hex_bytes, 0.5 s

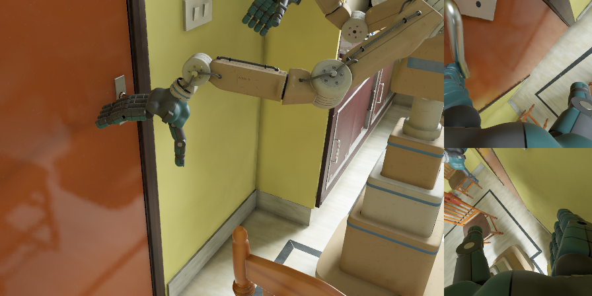R 165 462 1668, -48 75 -45, -31 33 89, 156, tips 0 -96 181, 43 93 184, 14 93 184, -14 93 184, -43 93 184. L -214 637 1097, -60 80 -1, 80 60 2, 156, tips 0 123 161, 43 -121 166, 14 -121 166, -14 -121 166, -43 -121 166. Camera 1587, 1 51 86, 100 -1 0

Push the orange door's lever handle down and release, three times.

8007FA7FF8008007FF000800800800800800800800800800800800800800800800859989A248008007FF000800800800800800800800800800800800800800800800
